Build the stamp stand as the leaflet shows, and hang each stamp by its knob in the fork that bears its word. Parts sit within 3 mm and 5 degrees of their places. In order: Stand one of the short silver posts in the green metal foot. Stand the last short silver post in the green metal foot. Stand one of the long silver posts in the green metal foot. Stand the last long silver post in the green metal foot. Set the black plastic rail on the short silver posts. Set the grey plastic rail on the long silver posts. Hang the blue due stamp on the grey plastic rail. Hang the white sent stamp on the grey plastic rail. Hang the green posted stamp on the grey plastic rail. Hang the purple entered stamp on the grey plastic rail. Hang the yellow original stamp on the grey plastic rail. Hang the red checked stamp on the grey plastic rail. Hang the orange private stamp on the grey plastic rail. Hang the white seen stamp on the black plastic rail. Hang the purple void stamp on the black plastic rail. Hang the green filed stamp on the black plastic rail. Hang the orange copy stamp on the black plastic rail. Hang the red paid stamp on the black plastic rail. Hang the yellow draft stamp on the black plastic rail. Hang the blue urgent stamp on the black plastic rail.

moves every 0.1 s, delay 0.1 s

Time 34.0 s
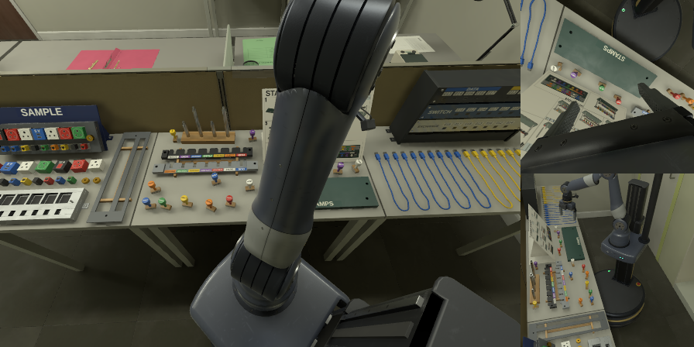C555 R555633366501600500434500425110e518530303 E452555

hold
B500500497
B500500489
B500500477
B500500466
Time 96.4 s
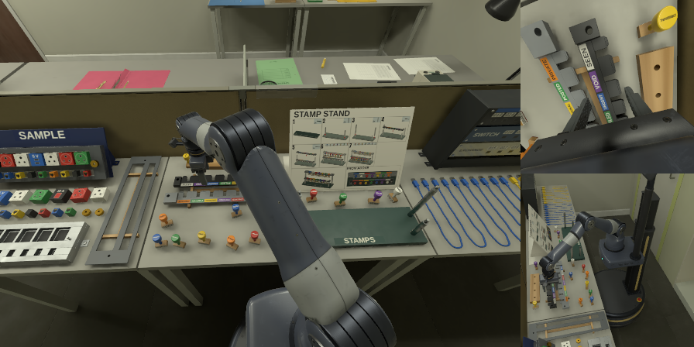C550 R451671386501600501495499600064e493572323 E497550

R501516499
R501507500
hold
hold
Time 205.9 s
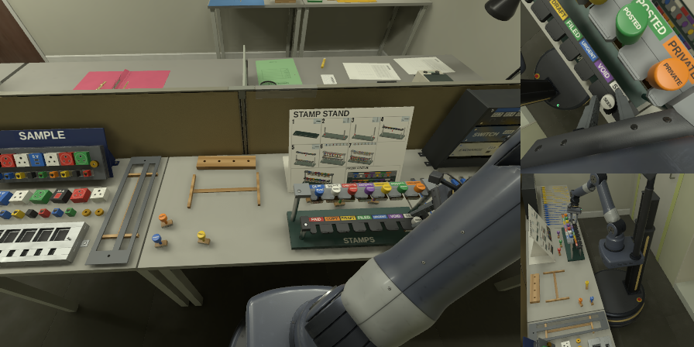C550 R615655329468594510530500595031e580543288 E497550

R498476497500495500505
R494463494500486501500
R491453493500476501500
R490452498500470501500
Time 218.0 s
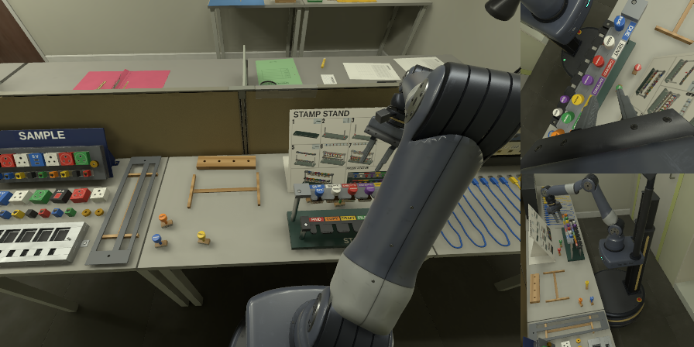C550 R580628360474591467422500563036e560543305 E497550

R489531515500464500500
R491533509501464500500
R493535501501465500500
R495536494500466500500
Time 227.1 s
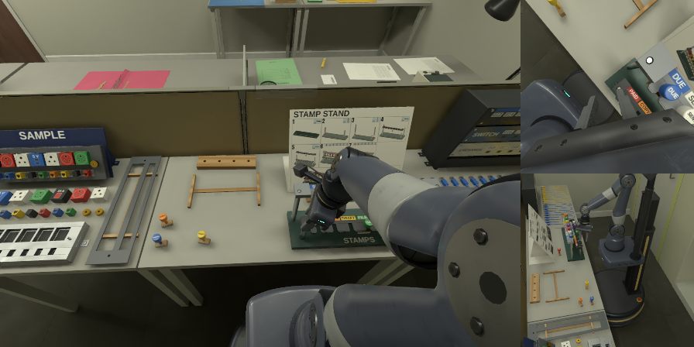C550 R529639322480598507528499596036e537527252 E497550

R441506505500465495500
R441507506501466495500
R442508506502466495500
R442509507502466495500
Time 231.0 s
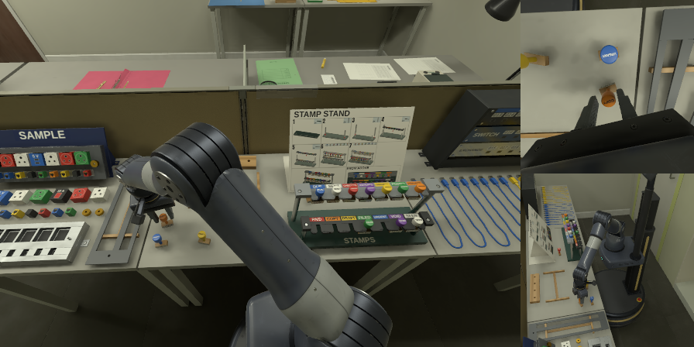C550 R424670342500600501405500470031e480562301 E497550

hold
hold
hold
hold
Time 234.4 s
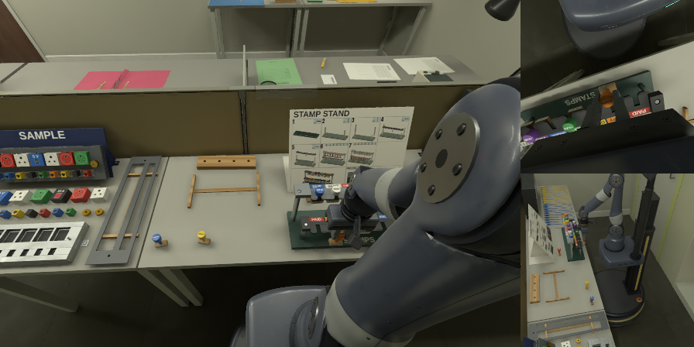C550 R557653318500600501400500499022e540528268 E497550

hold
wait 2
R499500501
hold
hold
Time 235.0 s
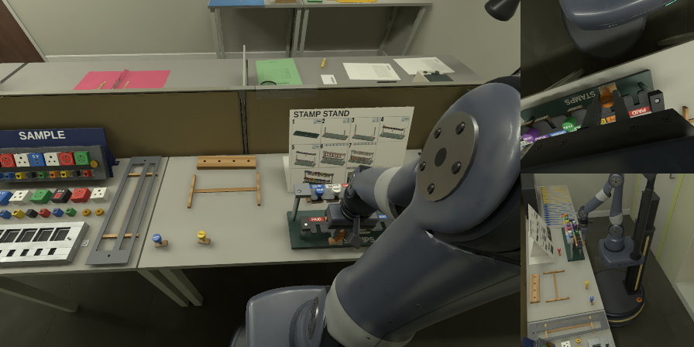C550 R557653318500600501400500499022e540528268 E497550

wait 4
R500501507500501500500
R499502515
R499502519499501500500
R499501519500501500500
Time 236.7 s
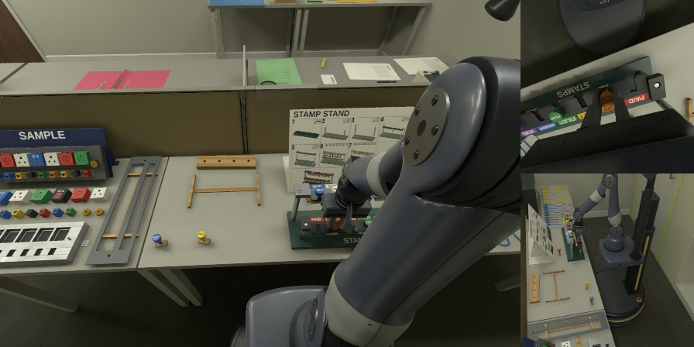C550 R556656327500600501400500501027e542529277 E497550

hold
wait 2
R501488499500497500500
R501475498500493500505
R500462497501483500500
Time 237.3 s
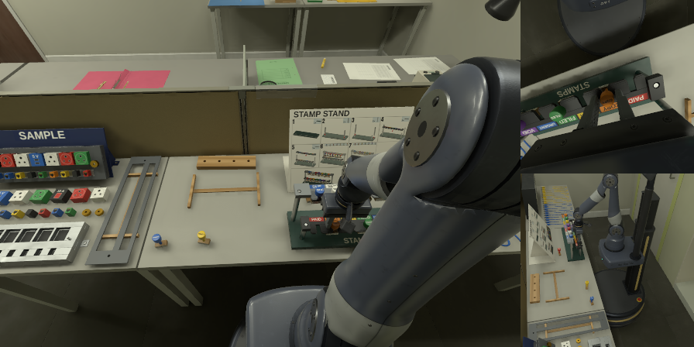C550 R556652327500600501400500497032e541528272 E497550

R499455497502473500500
R498455500502468501500
R498459504502466501500
R498466511501466501500
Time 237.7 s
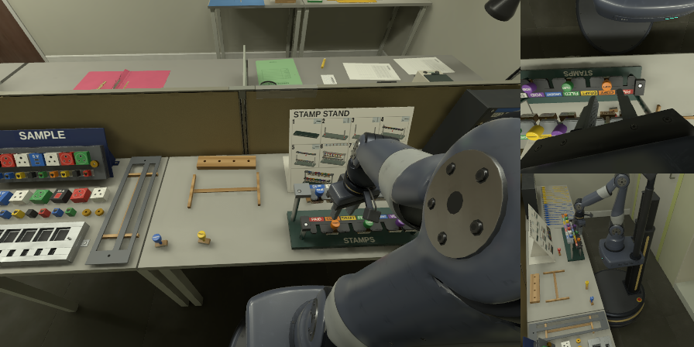C550 R556635326500600503407501464036e537527258 E497550

R496472517501465501500
R495479525501465502500
R495486530501465502500
R495494536501466502500
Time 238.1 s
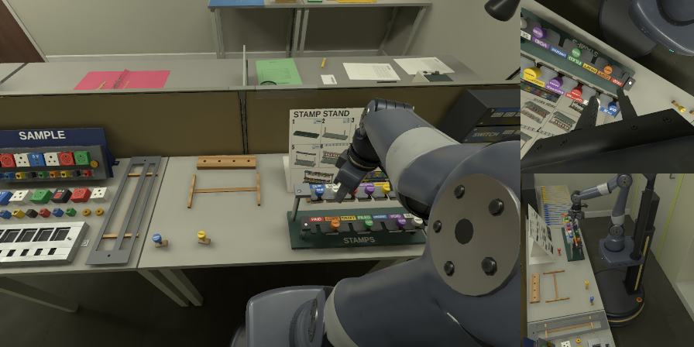C550 R554622334496600504438501421036e537527258 E497550

R494500542501466502500
R493508547501466503500
R493515548501466503500
R494520542501466502500
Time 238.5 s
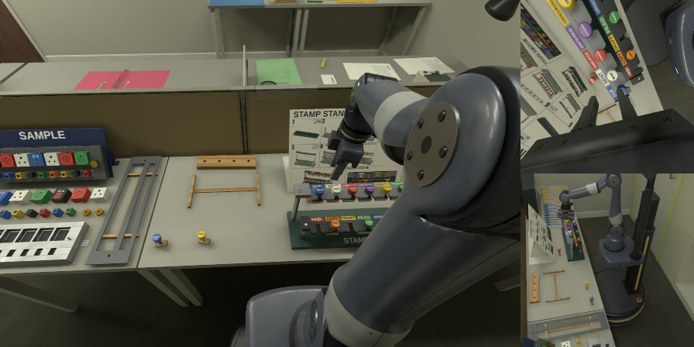C550 R551623354490600500493500400036e542530282 E497550

R495524533500466502500
R496529525500466502500
R497533516500466502500
R498537506500466502500
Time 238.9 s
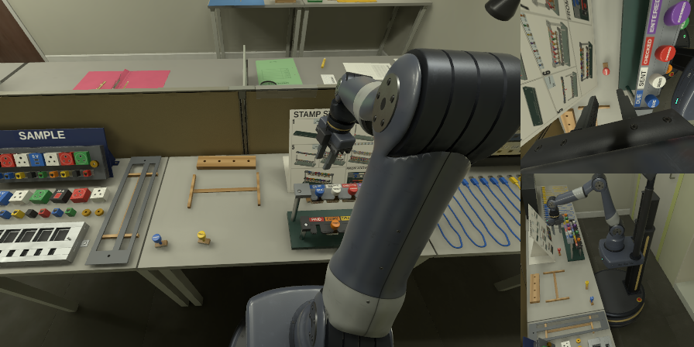C550 R549635368489599494543499410036e544537300 E497550

R498541499499466502500
R499542492499468502500
R500540488499472502500
R501531489499481501500
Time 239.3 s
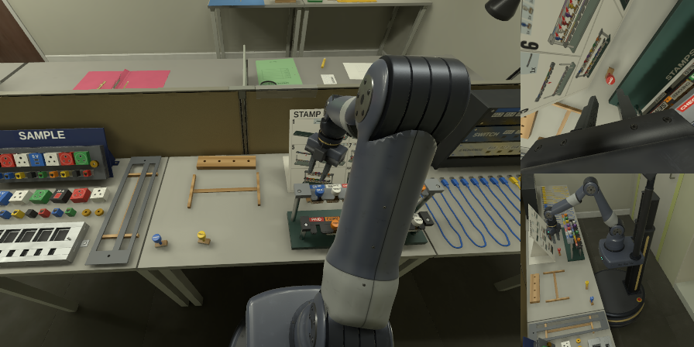C550 R548651368490599487579500438036e544542308 E497550

R501521494500491500500
R501510497500497500500
hold
hold
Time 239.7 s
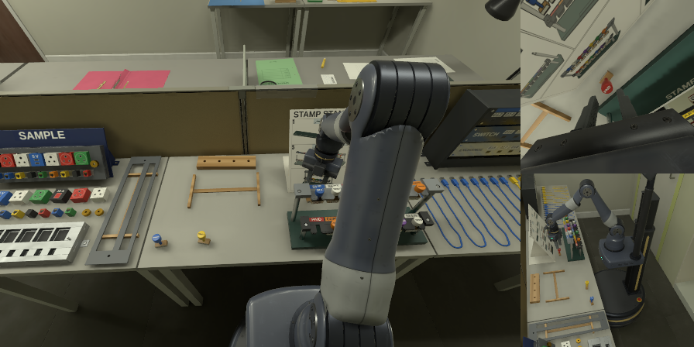C550 R548661365492598484589500454036e544545313 E497550

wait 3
R500499499
hold
hold
R500507498
R500515498
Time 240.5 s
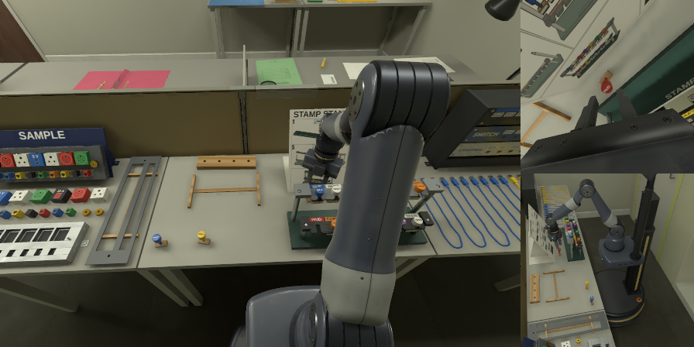C550 R548662365492598485589500454036e544545314 E497550

R500516499
R500513499
R500507499
hold
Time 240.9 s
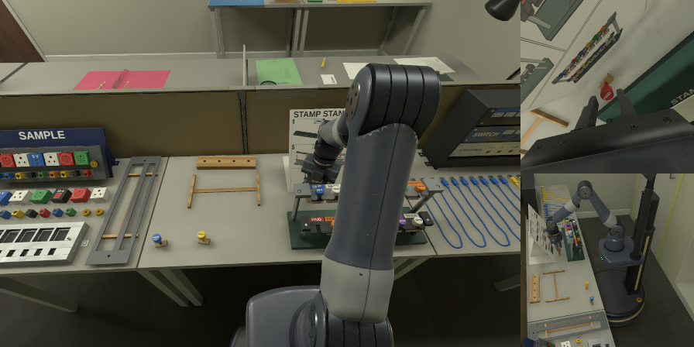C550 R548668364492598484589500454036e545548317 E497550

hold
R501499499501500500464
hold
hold
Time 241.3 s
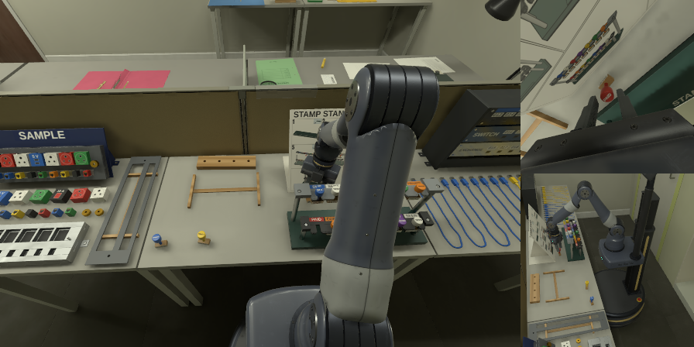C550 R548668364492599485589500454033e545548316 E497550

hold
hold
hold
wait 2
R500488500
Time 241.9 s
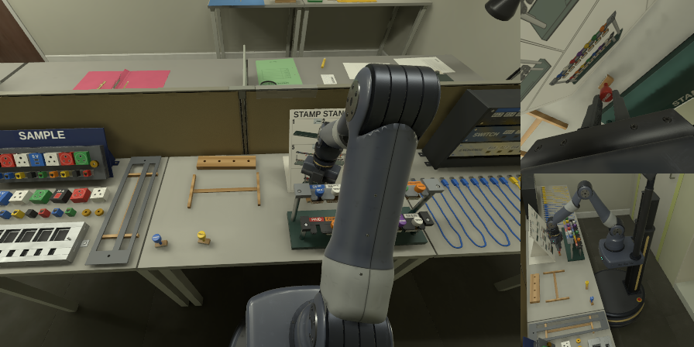C550 R548668364492599485589500454021e545548316 E497550

R500474501
R499459502
R499448503
R499443500499501500500
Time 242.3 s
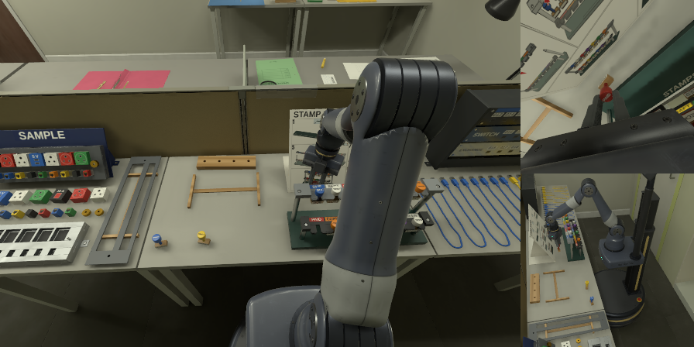C550 R548655365492599485589500454021e544543311 E497550

R499441496
R498442489500501500500
R498444481500502500500
R498450470500502500500
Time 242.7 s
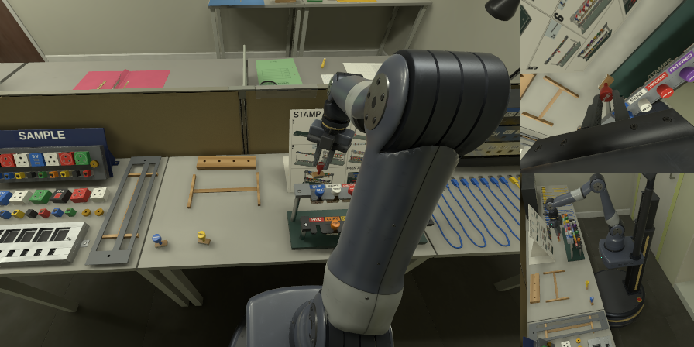C550 R547629362492599486588500452021e542536297 E497550

R497458461499502500500
R497470452499503500500
R497482446499503500500
R497496443500503500500
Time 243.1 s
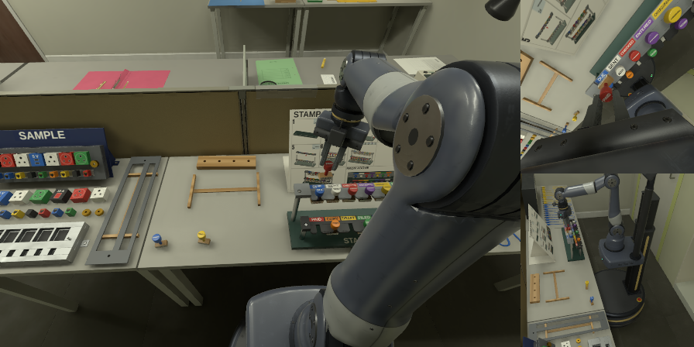C550 R546612341492599486585500448021e539528269 E497550

R497511446500503500500
R497528453499502501500
R498541463499502501500
R499551474
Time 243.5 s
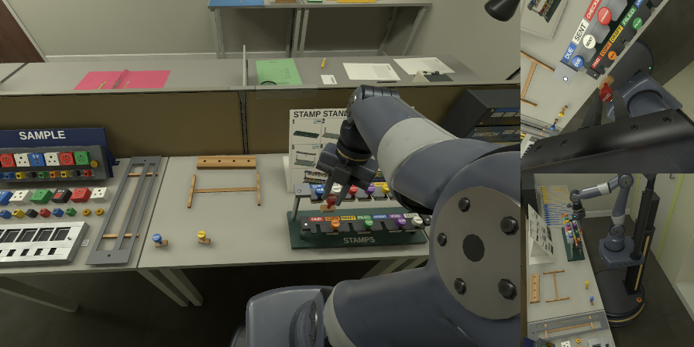C550 R544620322491599486584500445021e537527255 E497550

R499555483500501499500
R499552491
R500546495500501500500
R500530501
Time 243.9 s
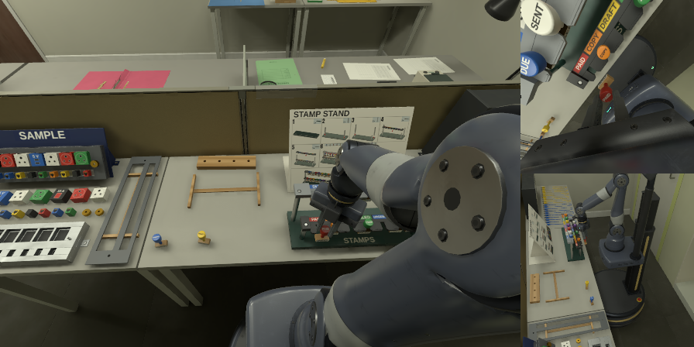C550 R543644315491598485583499444021e538527262 E497550

R500516504
R500507503
R500502501
hold
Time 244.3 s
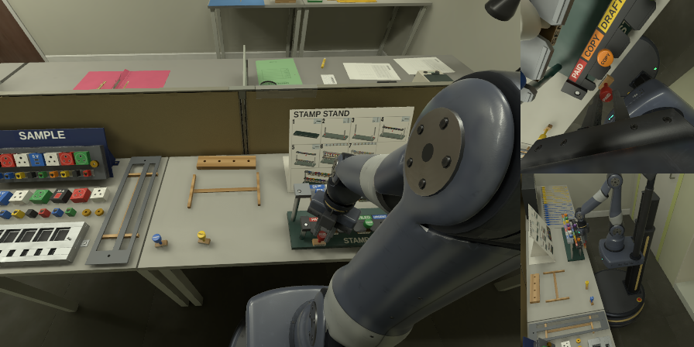C550 R543650316491598486583500444021e539528271 E497550

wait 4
R501500508
R502501516
R501502520
R500502519
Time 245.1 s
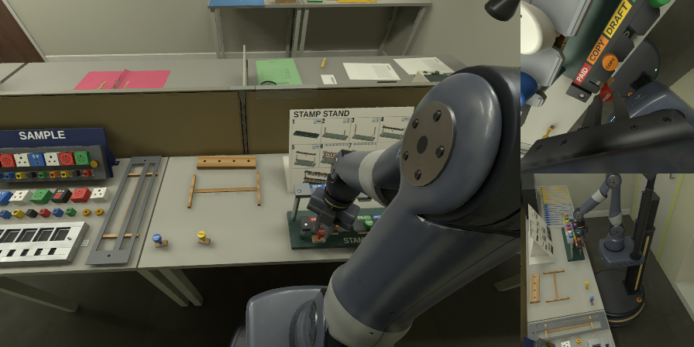C550 R544651321491598485583500444021e540529276 E497550

R500503513
R500505506
R500504502
hold
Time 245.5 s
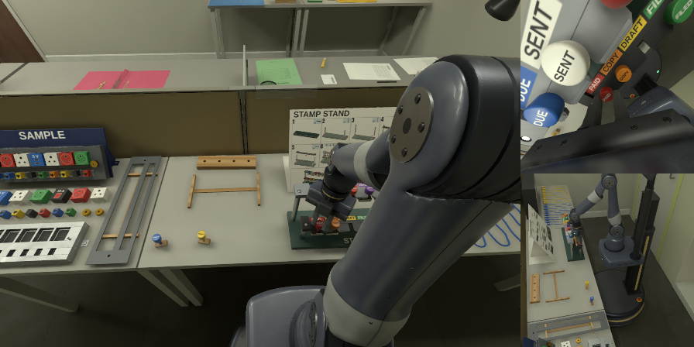C550 R544653326490598485583500444021e541530281 E497550

hold
R500500499500500500510
hold
hold
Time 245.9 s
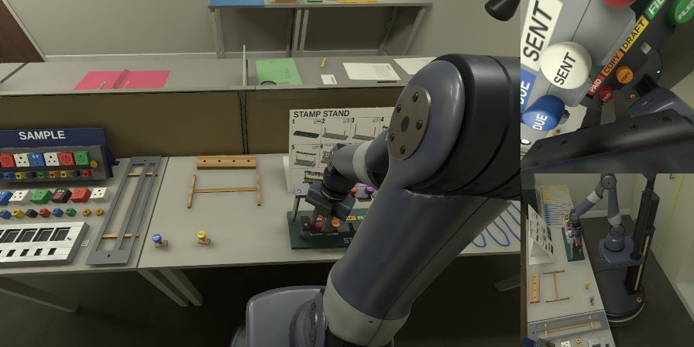C550 R544653326491599486583500444027e541530281 E497550

hold
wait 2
R498489498500502500500
R493478496500507500505
R482472490501516499500
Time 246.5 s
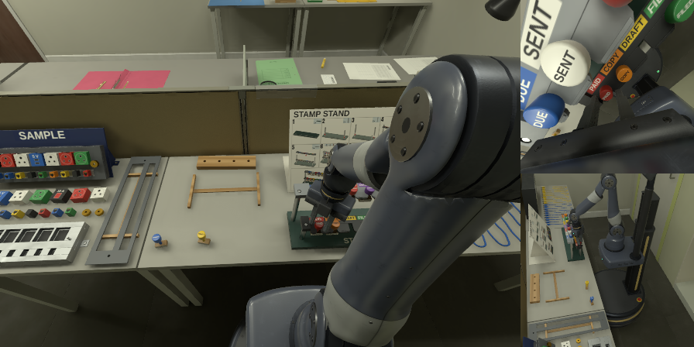C550 R543650325490599486581500441033e540529275 E497550

R471470485501525499500
R464469482501531499500
R462470482501534498500
R460472481501535498500
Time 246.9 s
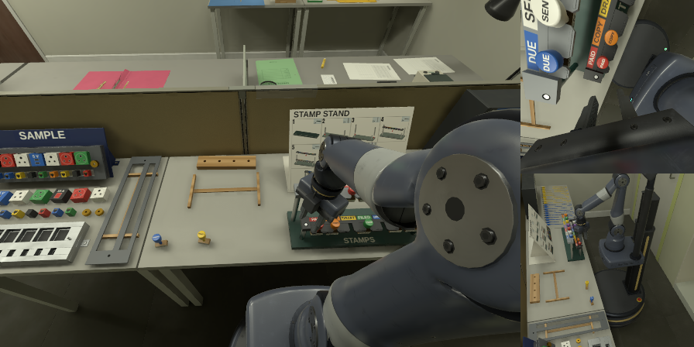C550 R531638320488599491557500418036e538527259 E497550

R460474483501535498500
R460478485500535499500
R460484488500534499500
R458491491500535498500
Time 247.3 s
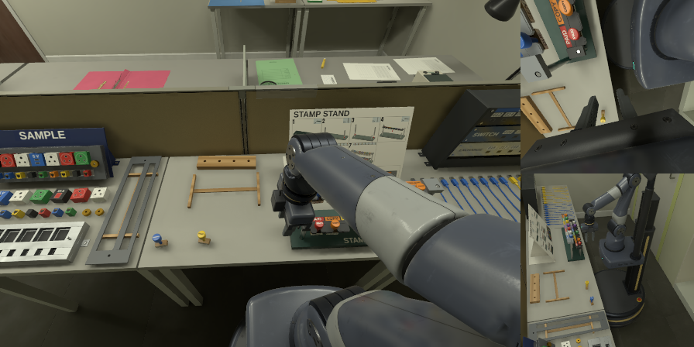C550 R514627313489599500508501400036e544529242 E497550

R458499495499535498500
R458510500499535499500
R459519505499534499500
R459526510499535499500
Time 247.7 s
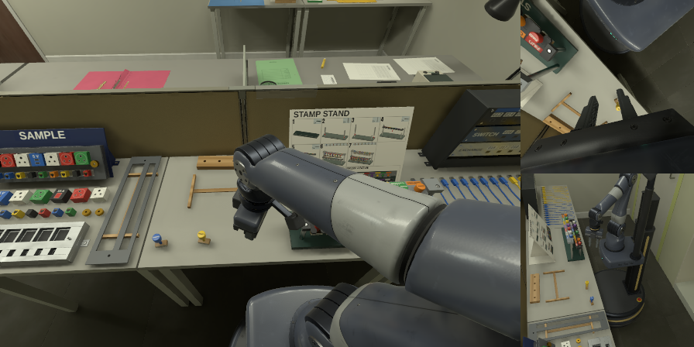C550 R493627310494600505450501413036e543528254 E497550

R461530513498535499500
R463532515498535499500
R464535517498535499500
R464537518498535500500
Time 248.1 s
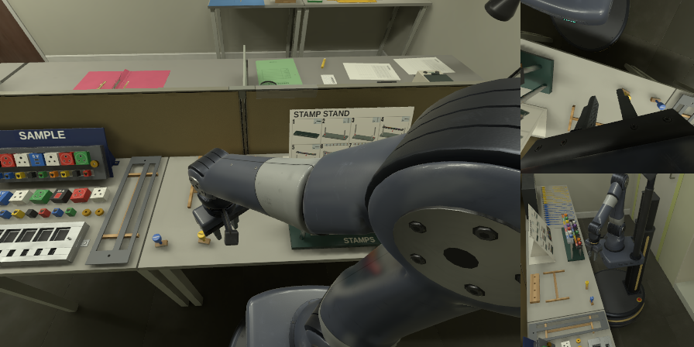C550 R478638315498600504417501445036e529528267 E497550

R465537519499534500500
R467537519499532500500
R472534518498529501500
R482527512499519501500
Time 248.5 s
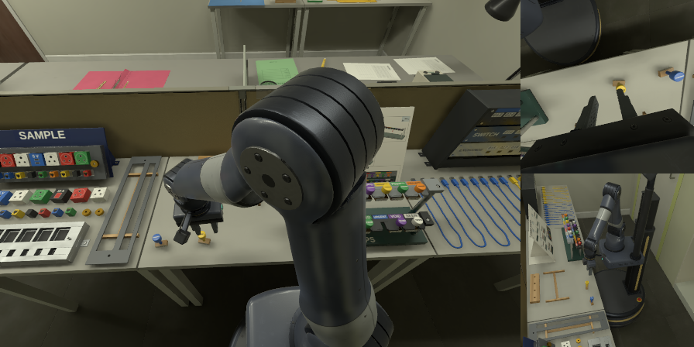C550 R462654323501600502400501493036e508536283 E497550

R492520506500509501500
R498510502500504501500
R500503501
hold
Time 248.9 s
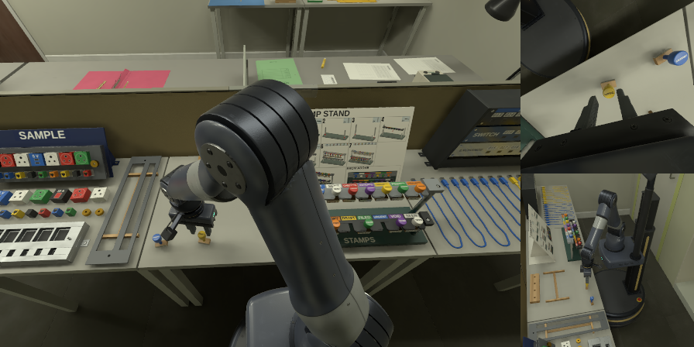C550 R457663326500600500401500513036e500541290 E497550

hold
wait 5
R500507500
R499515500
R499516500
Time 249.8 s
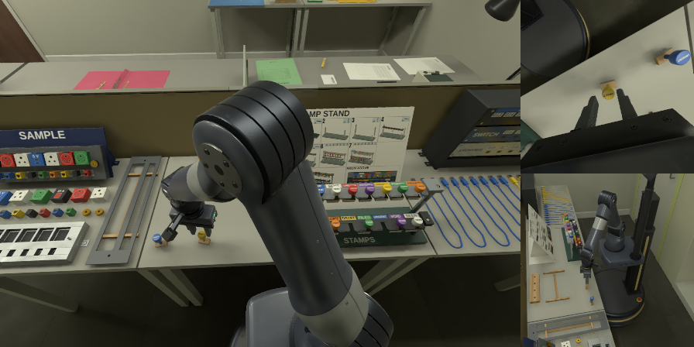C550 R457666327500600500401500513036e500542291 E497550

R501512499
R501507499
hold
hold
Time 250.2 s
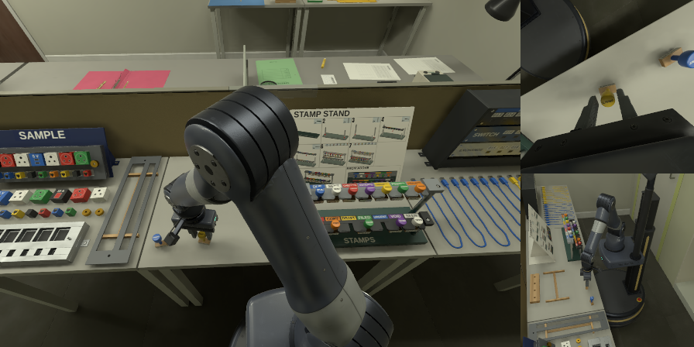C550 R457671326500600500401500513036e497544293 E497550

R501499500500500500464
hold
hold
hold
hold
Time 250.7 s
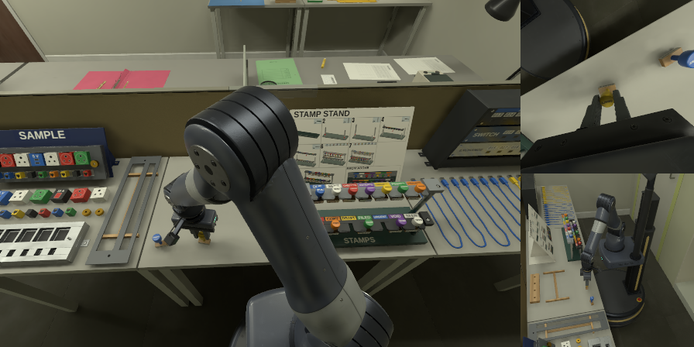C550 R457671327500600500401500513023e496544293 E497550

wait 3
R506491499
R513481499
R527475498500499500500
R540474497500498500500
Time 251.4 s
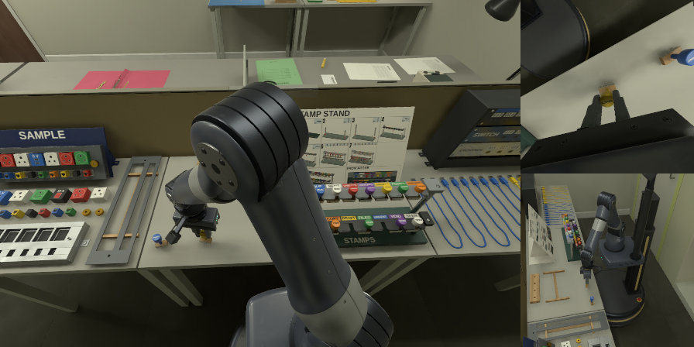C550 R459667326500600500401500513022e500542291 E497550

R549472496500498500500
R552471496500498499500
R553471496500497499500
R553472495500497499500
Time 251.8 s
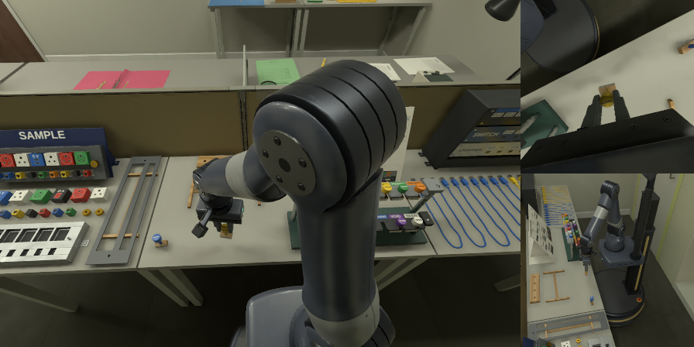C550 R479655325500600501401500510022e517533282 E497550

R553473495500497499500
R553473496500496499500
R554473496500496499500
R554474495500496499500
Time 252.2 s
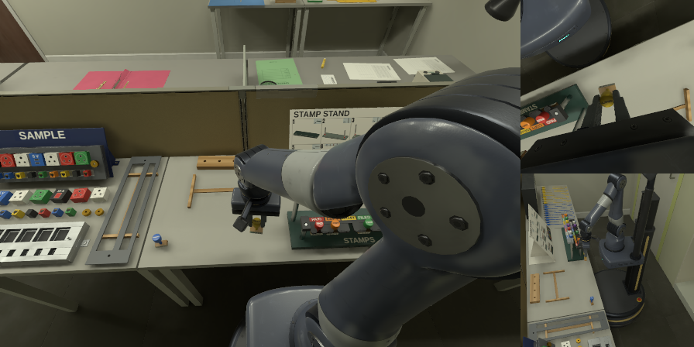C550 R502643323500600501400500505022e533528267 E497550

R554476495500496499500
R555477496500495499500
R557483496500495499500
R557491496500496499500
